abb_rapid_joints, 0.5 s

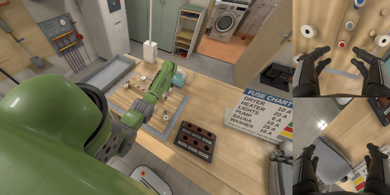R joints 29 -7 88 35 113 156 29, 468 -413 205, 0 1 -100, 58 81 1, 126, tips 18 -74 147, 18 74 147, -18 74 147, -18 -74 147. L joints 8 20 39 44 133 130 -32, 604 266 86, 0 0 -100, 92 39 0, 56, tips 18 36 146, 18 -36 147, -18 -36 147, -18 35 147. Torso joints 814. Base. Head 37 53. Camera 93 44 767, 48 37 -80, 60 -80 0
T_ROB_R: MoveAbsJ [29.4,-7.0,88.1,35.0,113.3,156.3,29.3], vmax, fine, tool0;
T_ROB_R: g_MoveTo 126.1;
T_ROB_R: Set_thumb [18.4,-73.9,146.7];
T_ROB_R: Set_index [18.4,73.7,146.7];
T_ROB_R: Set_middle [-18.4,73.7,146.7];
T_ROB_R: Set_ring [-18.4,-73.7,146.7];
T_ROB_L: MoveAbsJ [7.5,20.0,39.3,44.4,132.8,130.3,-32.0], vmax, fine, tool0;
T_ROB_L: g_MoveTo 55.7;
T_ROB_L: Set_thumb [18.4,35.7,146.3];
T_ROB_L: Set_index [18.4,-36.0,146.6];
T_ROB_L: Set_middle [-18.4,-35.7,146.8];
T_ROB_L: Set_ring [-18.4,35.4,146.6];
Set_torso [814.0];
Set_base [0.0,0.0,0.0];
Set_head [37.1,52.7];

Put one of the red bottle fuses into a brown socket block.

T_ROB_R: MoveAbsJ [29.5,-7.1,88.1,35.0,113.3,156.3,29.3], vmax, fine, tool0;
T_ROB_R: Set_ring [-18.4,-73.6,146.7];
T_ROB_L: MoveAbsJ [7.9,21.5,34.0,44.4,136.8,124.0,-28.4], vmax, fine, tool0;
T_ROB_L: g_MoveTo 17.5;
T_ROB_L: Set_thumb [18.4,17.9,146.4];
T_ROB_L: Set_index [18.4,-17.2,146.7];
T_ROB_L: Set_middle [-18.4,-15.9,146.9];
T_ROB_L: Set_ring [-18.4,16.6,146.7];
